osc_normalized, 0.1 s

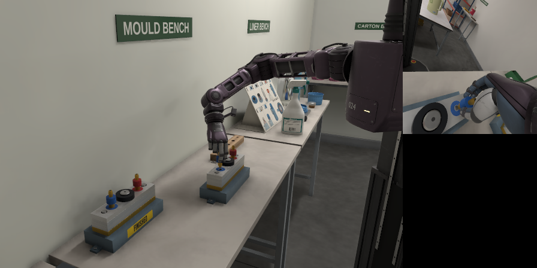R 439 -236 136, 0 0 -100, 3 100 0, 18, tips 12 23 104, 20 52 105, 5 55 105, -9 36 47, -18 35 42. Base. Camera 703 755 559, -19 -93 -32, -98 19 0

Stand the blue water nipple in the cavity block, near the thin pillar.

[-0.001, -0.010, 0.000, 0.000, 0.000, 0.000, 0.92, 0.000, 0.000, 0.000, 0.000, 0.000, 0.000, 0.000, 0.000, 0.000, 0.000, 0.000, 0.000, 0.000, 0.000, 0.000, 0.000, 0.000, 0.000]
